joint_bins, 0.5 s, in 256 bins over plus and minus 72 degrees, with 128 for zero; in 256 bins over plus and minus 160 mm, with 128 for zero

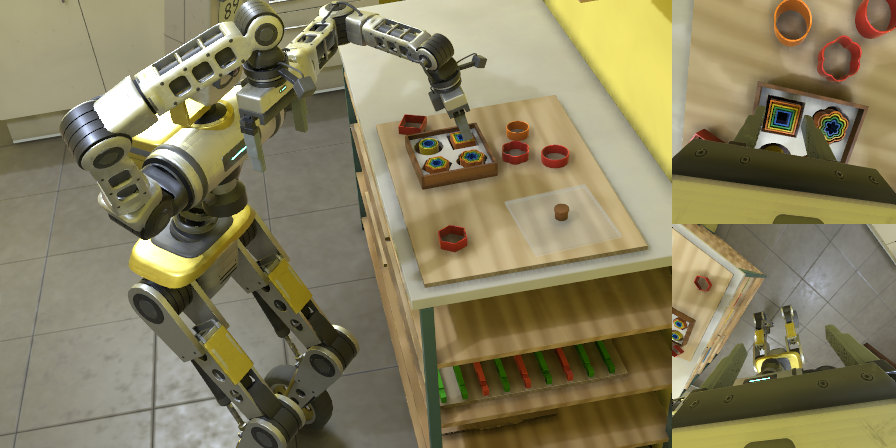R joints 161 28 -115 87 -31 107 -126, 315 -132 417, 0 0 -100, 0 -100 0, 110. L joints 102 103 -100 119 -104 85 57, 327 490 69, 20 17 -97, 65 -76 0, 51. Torso joints 335. Base. Camera 1130 -1105 1247, -47 63 -62, 85 52 -11

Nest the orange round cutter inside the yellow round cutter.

128 128 128 128 128 128 128 255 126 114 130 93 141 124 82 140 128 128 128 128
